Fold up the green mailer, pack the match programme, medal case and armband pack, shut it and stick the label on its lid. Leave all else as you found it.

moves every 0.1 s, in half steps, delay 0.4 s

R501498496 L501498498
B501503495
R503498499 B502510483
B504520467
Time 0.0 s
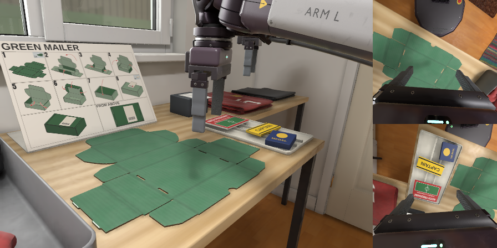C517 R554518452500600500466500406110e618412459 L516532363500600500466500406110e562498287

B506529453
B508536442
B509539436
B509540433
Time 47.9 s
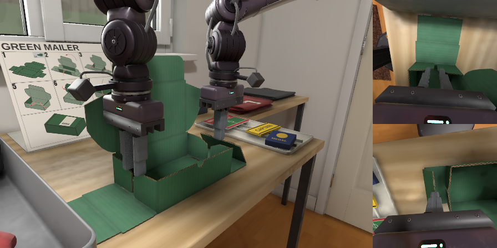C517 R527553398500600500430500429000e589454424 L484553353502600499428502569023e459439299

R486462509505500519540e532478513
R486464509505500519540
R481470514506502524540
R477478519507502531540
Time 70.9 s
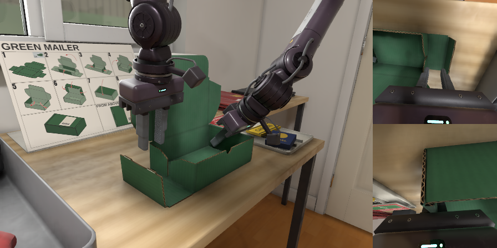C517 R527563415452575545431500427009e601453426 L489544366494598519432510428043e458446294

L498500499
hold
hold
hold
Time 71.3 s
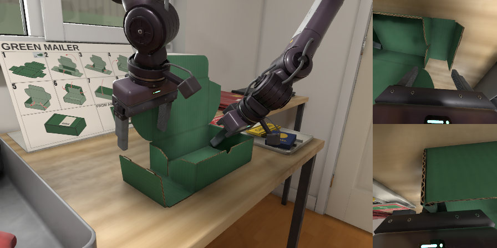C517 R527563415452575545431500427009e601453426 L485543370487593535432517428101e457447288

hold
hold
L499500497
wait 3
L508532501
L513564505502496501500e513532522
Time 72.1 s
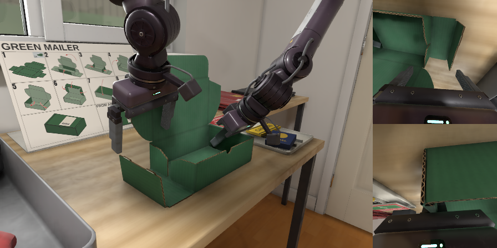C517 R527563415452575545431500427009e601453426 L485543370486593535433517428110e457448287

L512576507e518538526
L510572508e518538524
L509554506e516530519
L507530503e510518513
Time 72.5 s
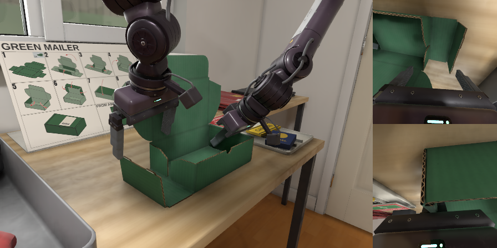C517 R527563415452575545431500427009e601453426 L486551370486593535433517427110e458451289

L509514506
L512504509
L513500511
L509498510501500496500
